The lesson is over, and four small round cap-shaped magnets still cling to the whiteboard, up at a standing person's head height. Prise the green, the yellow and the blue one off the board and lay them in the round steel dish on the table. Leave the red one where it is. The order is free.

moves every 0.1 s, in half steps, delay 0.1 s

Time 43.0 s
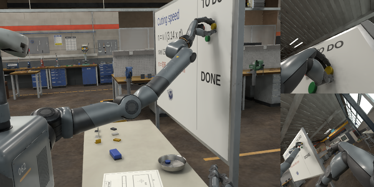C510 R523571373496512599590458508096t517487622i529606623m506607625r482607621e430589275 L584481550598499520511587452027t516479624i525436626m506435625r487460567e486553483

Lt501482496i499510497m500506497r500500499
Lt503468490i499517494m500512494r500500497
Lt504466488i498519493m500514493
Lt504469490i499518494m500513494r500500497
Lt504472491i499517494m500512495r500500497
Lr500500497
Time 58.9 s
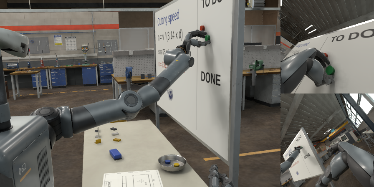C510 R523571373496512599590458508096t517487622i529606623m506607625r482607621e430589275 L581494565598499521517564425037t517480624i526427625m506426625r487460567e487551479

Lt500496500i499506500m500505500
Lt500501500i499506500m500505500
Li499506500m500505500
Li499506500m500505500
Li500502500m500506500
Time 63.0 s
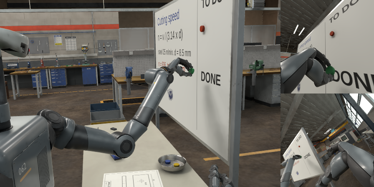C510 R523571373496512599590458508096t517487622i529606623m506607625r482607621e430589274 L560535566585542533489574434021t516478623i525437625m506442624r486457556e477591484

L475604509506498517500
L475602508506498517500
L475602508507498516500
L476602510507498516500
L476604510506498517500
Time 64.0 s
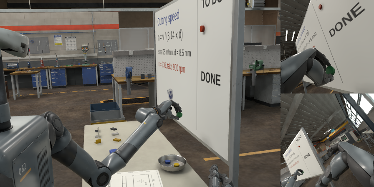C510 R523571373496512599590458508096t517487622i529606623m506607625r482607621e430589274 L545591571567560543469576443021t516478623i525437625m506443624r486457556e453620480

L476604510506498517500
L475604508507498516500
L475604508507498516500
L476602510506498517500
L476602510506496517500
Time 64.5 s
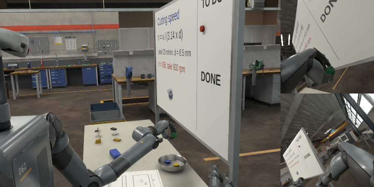C510 R523571373496512599590458508096t517487622i529606623m506607625r482607621e430589275 L538619574556567548458573447021t516478623i525437625m506443624r486457556e443627476

L479592507506496514500
L484568504504498510500
L490542501503500506500
L494518503501500504500
hold
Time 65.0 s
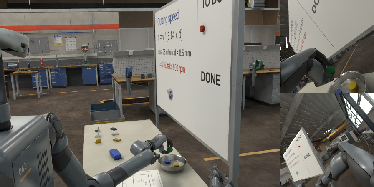C510 R523571373496512599590458508096t517487622i529606623m506607625r482607621e430589275 L533638575549570552452571449021t516478623i525437625m506443624r486457556e441629472

L500498500
hold
L501500501499500501500
L504502504496500504500
L510506510490500507500
L518512516484500513500
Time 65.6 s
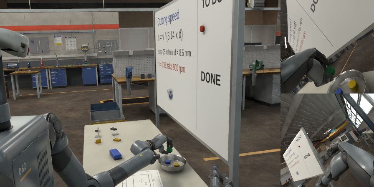C510 R523571373496512599590458508096t517487622i529606623m506607625r482607621e430589275 L533638576547572551450569448021t516478623i525437625m506443624r486457556e441628473

L524516521480500520500
L524520524477500523500
L525522525475500523500
L525524525475500523500
L524524524476500524500
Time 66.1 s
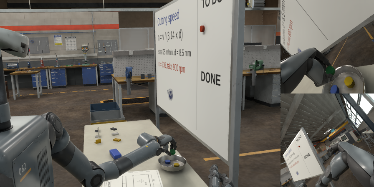C510 R523571373496512599590458508096t517487622i529606623m506607625r482607621e430589275 L538644581534587536441549436021t516478623i525437625m506443624r486457556e447621485

L518530518479500521500
L511534514482500518500
L504538507486500514500
L503534503490500510500
L501530501494500506500
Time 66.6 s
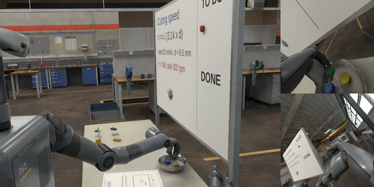C510 R523571373496512599590458508096t517487622i529606623m506607625r482607621e430589274 L542653585517597518434525429021t516478623i525437625m506443624r486457556e458607494

L501520501497500503500
L500512500
L500506500
hold
hold
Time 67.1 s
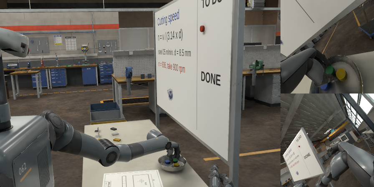C510 R523571373496512599590458508096t517487622i529606623m506607625r482607621e430589275 L542658585514598515433521428021t516478623i525437625m506443624r486457556e461603495

Lt504466488i499518493m500515492
Lt501485497i499508498m500506497
Lt500501500i500499500m500499500
Lt500501500i500499500
Lt500501500i500498500m500498500
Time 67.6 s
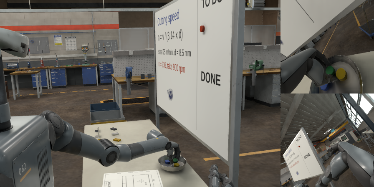C510 R523571373496512599590458508096t517487622i529606623m506607625r482607621e430589275 L542658585514598515433521429024t516480624i525436625m506441624r486457556e461603495

Lt500501500i500498500m500498500
Lt500503500i500495500m500495500r500500501
Lt501507500i501491500m500486500r500501505
Lt501505500i501491499m500485500r500503506
Lt500501500r500502507
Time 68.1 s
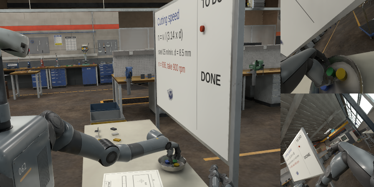C510 R523571373496512599590458508096t517487622i529606623m506607625r482607621e430589275 L542658585514598515433521429038t517485624i526428625m506431624r487458559e461603495

Lt500498500i500497500r500501505
Lr500500504
Lt500498500
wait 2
L499496499
L499492499
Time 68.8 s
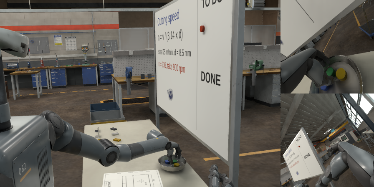C510 R523571373496512599590458508096t517487622i529606623m506607625r482607621e430589275 L542658585514598515433521429043t517483624i526424625m506424624r487460566e461603495

hold
L500498500
hold
hold
L500492500t500502500i500498500m500498500
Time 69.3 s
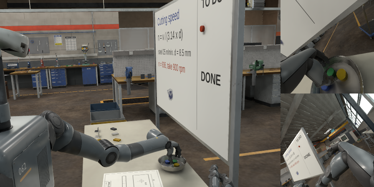C510 R523571373496512599590458508096t517487622i529606623m506607625r482607621e430589275 L542657585514598515433521429042t517483624i526424625m506424624r487460566e460604495

L500480500t500507500i501493500m500493500
L499458499t500507500
L497440497503500497500
L490426490507500493500
L479422479511500489500
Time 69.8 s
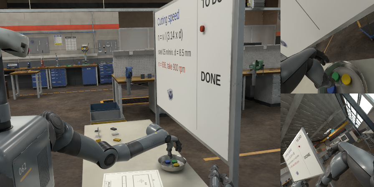C510 R523571373496512599590458508096t517487622i529606623m506607625r482607621e430589275 L542647584516597517434523429056t517489624i527417625m506417624r487460566e459606494

L466424463518500482500
L455430452523500477500
L448438448524500476500
L449444449524500476500
L463458460518502482500
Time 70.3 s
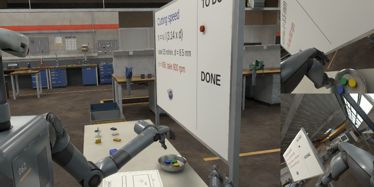C510 R523571373496512599590458508096t517487622i529606623m506607625r482607621e430589275 L532628574533588535440548436056t517490624i527417625m506417624r487460566e444623484

L477474475513502487500
L490488490
hold
hold
hold
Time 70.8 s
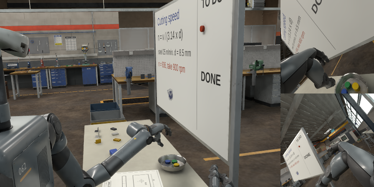C510 R523571373496512599590458508096t517487622i529606623m506607625r482607621e430589275 L528622570540582541444557440056t517490624i527417625m506417624r487460566e437628478

hold
hold
hold
hold
hold
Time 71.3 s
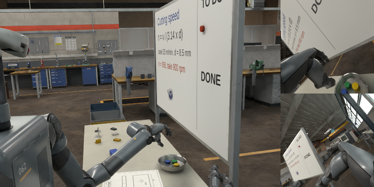C510 R523571373496512599590458508096t517487622i529606623m506607625r482607621e430589275 L528622570540582541444557440056t517490624i527417625m506417624r487460566e437628478

hold
hold
hold
hold
hold
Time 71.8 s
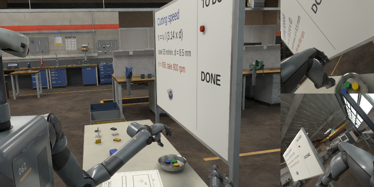C510 R523571373496512599590458508096t517487622i529606623m506607625r482607621e430589275 L528622570540582541444557440056t517490624i527417625m506417624r487460566e437628478

done
